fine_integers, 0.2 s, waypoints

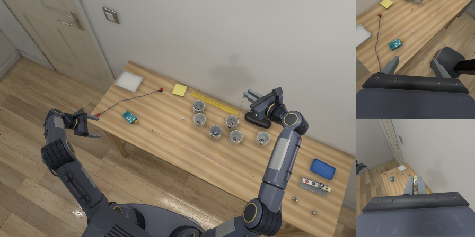R 631 -225 587, 58 69 -42, 77 -64 0, 9. L 451 440 242, 30 -53 -79, -87 -50 0, 88. Camera 60 -153 1502, 39 15 -91, 29 -96 -4
63121,-22485,58665,-21080,-9824,-13388,896,45083,43967,24188,23361,-13510,7979,8826

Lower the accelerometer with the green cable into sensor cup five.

64575,-24240,58471,-21076,-9820,-13412,629,45092,43982,24175,23360,-13510,7978,8826
